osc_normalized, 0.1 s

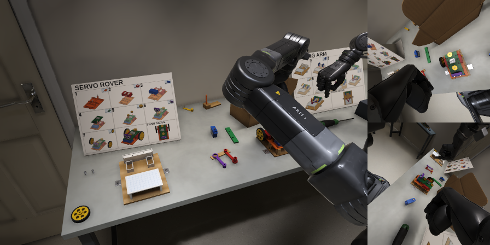R 394 -288 182, 0 0 -100, 27 96 0, 0, tips 21 44 80, 17 49 125, 6 44 75, -10 40 66, -22 38 59. L 412 12 211, -51 16 -84, -86 -15 49, 0, tips 21 -44 80, 17 -48 125, 6 -43 74, -10 -40 66, -22 -39 60. Base. Camera -18 661 667, 70 -42 -57, -54 -84 -4

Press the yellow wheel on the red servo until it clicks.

[0.002, 0.000, -0.001, 0.000, 0.000, 0.000, 1.00, 0.000, 0.000, 0.000, 0.000, 0.000, 0.000, 0.000, 0.000, 0.000, 0.000, 0.000, 0.000, 0.000, 0.000, 0.000, 0.005, 0.015, -0.001, -0.121, 0.004, 0.152, 1.00, 0.000, 0.000, 0.000, 0.000, 0.000, 0.000, 0.000, 0.000, 0.000, 0.000, 0.000, 0.000, 0.000, 0.000, 0.000, 0.000, 0.000, 0.000]
